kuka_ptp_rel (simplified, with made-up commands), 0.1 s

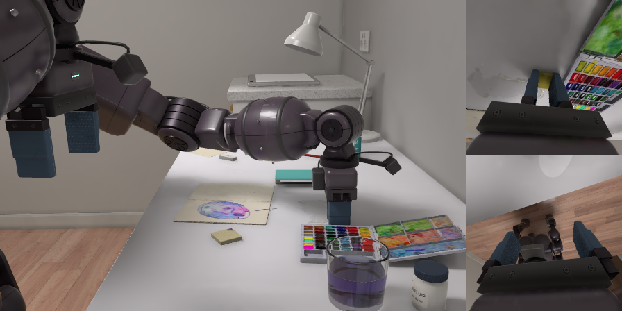R joints 101 70 -32 136 -85 113 -93, 586 -174 879, 0 0 -100, 0 -100 0, 94. L joints 101 36 -27 56 45 -96 28, 920 186 665, 1 -1 -100, 5 -100 1, 21. Torso joints 18. Camera 863 -645 1005, -16 95 -26, 99 16 -3

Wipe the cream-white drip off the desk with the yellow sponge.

L: PTP_REL {A1 -0.74, A2 0.32, A3 0.18, A4 1.50, A5 0.10, A6 -0.47, A7 0.59}
L: GRIP(21.2)
